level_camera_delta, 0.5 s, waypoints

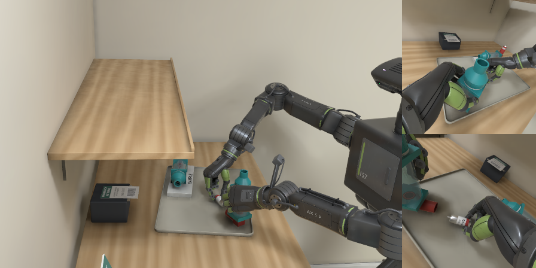R 90 753 1312, 11 96 -24, -93 1 -37, 6, tips 14 32 124, 17 62 125, 7 44 67, -10 40 60, -21 40 54. L 152 679 1182, 6 63 77, 99 3 -10, 40, tips 15 -18 124, 22 -72 126, 4 -74 125, -12 -70 122, -28 -68 109. Base. Camera 1597, 2 37 93, 100 -4 0

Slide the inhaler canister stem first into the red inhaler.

R497495469499474501494t505523491i502476490m500500497r500501497l500501498 L500500500500500500485t503450478i498528490m500520492r501506499l500500500 B500500500
